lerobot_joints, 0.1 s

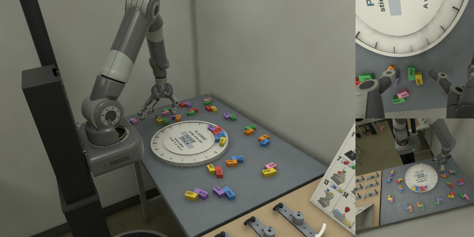R joints -11 32 36 117 -39 46 -120, 410 313 79, -3 1 -100, -99 15 3, 72, tips 0 -49 176, 30 125 157, 0 46 178, -30 124 157. Torso joints 792. Base. Camera -64 -889 720, 37 80 -47, 88 -46 -9
{"j1.pos": -10.8, "j2.pos": 32.4, "j3.pos": 35.6, "j4.pos": 117.0, "j5.pos": -38.8, "j6.pos": 46.4, "j7.pos": -119.9, "grip.pos": 47, "thumb_x.pos": 0.0, "thumb_y.pos": -48.6, "thumb_z.pos": 175.9, "index_x.pos": 30.3, "index_y.pos": 124.5, "index_z.pos": 156.8, "middle_x.pos": 0.0, "middle_y.pos": 46.4, "middle_z.pos": 178.2, "ring_x.pos": -30.3, "ring_y.pos": 124.4, "ring_z.pos": 157.1, "t1.pos": 791.9, "forward.pos": 0.0, "left.pos": 0.0, "turn_left.pos": 0.0}

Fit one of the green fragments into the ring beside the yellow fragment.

{"j1.pos": -14.6, "j2.pos": 36.7, "j3.pos": 35.4, "j4.pos": 112.7, "j5.pos": -42.0, "j6.pos": 47.8, "j7.pos": -122.2, "grip.pos": 47, "thumb_x.pos": 0.0, "thumb_y.pos": -49.1, "thumb_z.pos": 175.9, "index_x.pos": 30.3, "index_y.pos": 124.6, "index_z.pos": 156.7, "middle_x.pos": 0.0, "middle_y.pos": 46.3, "middle_z.pos": 178.1, "ring_x.pos": -30.3, "ring_y.pos": 124.7, "ring_z.pos": 156.8, "t1.pos": 791.9, "forward.pos": 0.0, "left.pos": 0.0, "turn_left.pos": 0.0}
